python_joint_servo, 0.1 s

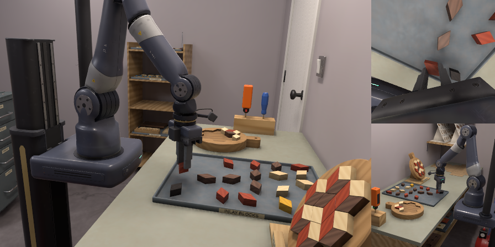R joints 13 23 116 0 41 -58, 367 -69 63, 1 0 -100, 70 -71 0, 28. Torso joints 515. Base. Camera 513 -855 404, -17 95 -27, 98 19 4
arm.servo_j([0.225, 0.395, 2.019, 0.008, 0.721, -1.010])
arm.gripper.move(0.028)
torso.move(0.515)
base.move(0.000, 0.000, 0.000)

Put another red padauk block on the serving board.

arm.servo_j([0.124, 0.342, 1.987, 0.006, 0.807, -0.827])
arm.gripper.move(0.000)
